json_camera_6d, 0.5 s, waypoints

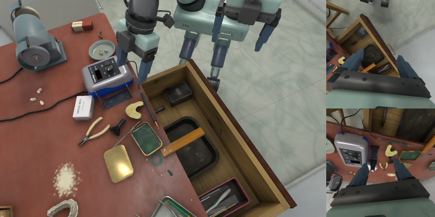R -87 -107 513, -27 63 73, 74 62 -26, 71. L 180 -170 455, 4 44 90, 94 28 -19, 94. Camera 1343, -4 -44 -90
{"right": {"position": [-0.087, -0.107, 0.513], "rotation": [0.614, -0.469, 0.635, 0.742, 0.617, -0.262], "gripper": 0.071}, "left": {"position": [0.180, -0.170, 0.455], "rotation": [0.335, -0.851, 0.405, 0.941, 0.282, -0.186], "gripper": 0.094}}

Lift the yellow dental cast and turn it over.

{"right": {"position": [-0.077, -0.024, 0.540], "rotation": [0.666, -0.241, 0.706, 0.613, 0.717, -0.333], "gripper": 0.071}, "left": {"position": [0.180, -0.169, 0.455], "rotation": [0.335, -0.851, 0.405, 0.941, 0.283, -0.185], "gripper": 0.094}}
